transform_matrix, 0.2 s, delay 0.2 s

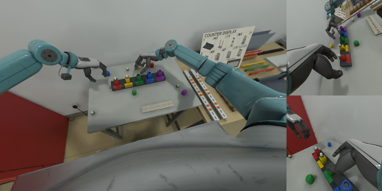R 564 -98 109, -39 64 -67, 85 52 0, 21, tips 15 21 124, 15 72 126, 6 44 67. L 522 130 153, 0 0 -100, -50 86 0, 44, tips 15 -17 124, 24 -76 126, 6 -76 125. Base. Camera 130 -17 552, 48 -12 -87, -25 -97 0
right matrix: -0.350 0.852 -0.389 0.564 0.568 0.523 0.635 -0.098 0.745 0.001 -0.667 0.109; gripper: 0.021; thumb: 0.015 0.021 0.124; index: 0.015 0.072 0.126; middle: 0.006 0.044 0.067
left matrix: -0.864 -0.503 -0.001 0.522 -0.503 0.864 -0.003 0.130 0.002 -0.002 -1.000 0.153; gripper: 0.044; thumb: 0.015 -0.017 0.124; index: 0.024 -0.076 0.126; middle: 0.006 -0.076 0.125
base: 0.000 0.000 0.000

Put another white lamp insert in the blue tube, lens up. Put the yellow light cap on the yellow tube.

right matrix: -0.618 0.780 -0.104 0.598 0.769 0.626 0.126 -0.099 0.164 -0.002 -0.987 0.147; gripper: 0.033; thumb: 0.015 0.013 0.125; index: 0.015 0.080 0.126; middle: 0.006 0.044 0.073
left gripper: 0.043; thumb: 0.015 -0.018 0.124; index: 0.024 -0.076 0.125
